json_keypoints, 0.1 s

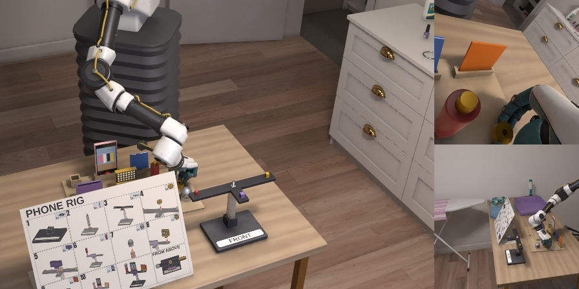R 281 -473 25, 0 0 -100, 30 96 0, 25, tips 15 25 124, 24 65 125, 6 66 126, -10 40 64, -21 39 58. Base. Camera 660 -2099 1373, -13 80 -58, 98 20 5
{"arm": {"points": [280.9, -472.9, 145.0, 274.2, -494.4, 25.0, 287.6, -451.1, 25.1], "thumb": [15.0, 25.2, 124.2], "index": [23.8, 65.5, 125.3], "middle": [6.1, 65.7, 125.6], "ring": [-10.0, 40.2, 64.3], "little": [-21.4, 39.2, 58.1]}, "base": [0.0, 0.0, 0.000]}

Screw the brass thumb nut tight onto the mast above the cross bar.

{"arm": {"points": [281.1, -473.0, 151.8, 276.7, -487.4, 31.8, 285.7, -458.4, 31.8], "thumb": [15.8, 36.2, 121.9], "index": [23.0, 62.2, 124.4], "middle": [6.1, 59.7, 123.6], "ring": [-10.0, 40.2, 61.5], "little": [-20.3, 39.7, 55.5]}, "base": [-0.1, 0.2, 0.000]}
